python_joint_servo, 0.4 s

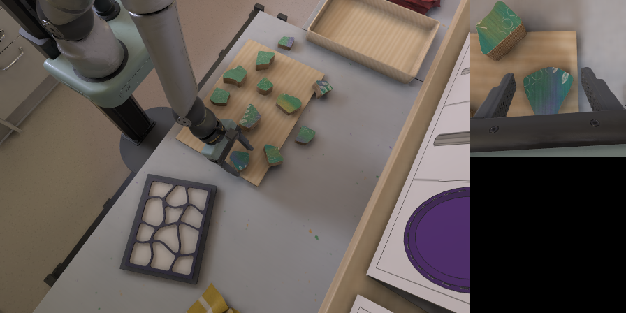R joints -8 38 -15 131 154 30 22, 545 -25 36, 61 5 -79, 8 -100 0, 76. Torso joints 528. Camera 673 -229 758, -20 26 -94, 85 53 -3
arm.servo_j([-0.133, 0.669, -0.258, 2.287, 2.680, 0.515, 0.386])
arm.gripper.move(0.076)
torso.move(0.528)

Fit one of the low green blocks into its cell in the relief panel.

arm.servo_j([-0.132, 0.674, -0.258, 2.286, 2.677, 0.519, 0.384])
